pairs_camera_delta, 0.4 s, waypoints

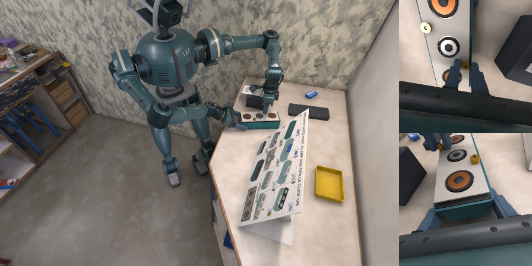R 233 -57 1132, 91 28 30, -1 74 -67, 80. L 336 -119 1104, 5 67 74, 25 -73 64, 19. Base. Camera 830, -6 -67 -74

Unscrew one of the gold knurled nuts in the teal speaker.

R: position x=+0 y=+1 z=+0 rotation rx=+0.0 ry=+0.3 rz=-0.3 grip=-10 | L: position x=+0 y=+0 z=+0 rotation rx=+2.6 ry=+37.0 rz=+40.8 | base forward=+0 left=+0 turn_left=+0.0
